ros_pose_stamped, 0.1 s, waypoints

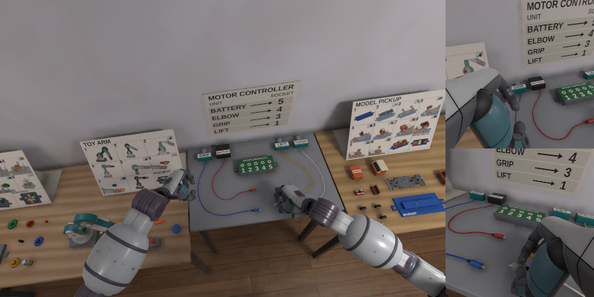R 543 -44 32, 3 43 -90, 100 1 4, 0, tips 25 43 134, 27 69 136, 9 55 81. L 602 306 188, 3 -45 -89, -100 -6 0, 11, tips 24 -36 133, 26 -80 135, 9 -54 93. Base. Camera 186 162 1077, 55 0 -83, -12 -99 -8
right_pose: {position: {x: 0.5428, y: -0.0445, z: 0.0319}, orientation: {x: -0.683, y: -0.697, z: -0.167, w: 0.142}}
right_gripper: {position: 0.0000}
right_thumb: {thumb_x: 0.0248, thumb_y: 0.0425, thumb_z: 0.1336}
right_index: {index_x: 0.0274, index_y: 0.0691, index_z: 0.1360}
right_middle: {middle_x: 0.0088, middle_y: 0.0552, middle_z: 0.0805}
left_pose: {position: {x: 0.6017, y: 0.3056, z: 0.1876}, orientation: {x: 0.707, y: -0.668, z: 0.169, w: 0.159}}
left_gripper: {position: 0.0111}
left_thumb: {thumb_x: 0.0243, thumb_y: -0.0359, thumb_z: 0.1334}
left_index: {index_x: 0.0262, index_y: -0.0804, index_z: 0.1350}
left_middle: {middle_x: 0.0085, middle_y: -0.0543, middle_z: 0.0926}
base: {forward: 0.0000, left: 0.0000, turn_left: 0.000}

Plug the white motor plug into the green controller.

right_pose: {position: {x: 0.5612, y: -0.0421, z: 0.0540}, orientation: {x: -0.679, y: -0.718, z: -0.127, w: 0.088}}
right_gripper: {position: 0.0010}
right_thumb: {thumb_x: 0.0248, thumb_y: 0.0485, thumb_z: 0.1306}
right_index: {index_x: 0.0284, index_y: 0.0631, index_z: 0.1330}
right_middle: {middle_x: 0.0088, middle_y: 0.0562, middle_z: 0.0795}
left_pose: {position: {x: 0.6019, y: 0.3059, z: 0.1875}, orientation: {x: 0.709, y: -0.665, z: 0.170, w: 0.161}}
left_gripper: {position: 0.0100}
left_thumb: {thumb_x: 0.0243, thumb_y: -0.0359, thumb_z: 0.1327}
left_index: {index_x: 0.0255, index_y: -0.0797, index_z: 0.1354}
left_middle: {middle_x: 0.0085, middle_y: -0.0535, middle_z: 0.0929}
base: {forward: 0.0001, left: -0.0002, turn_left: 0.000}
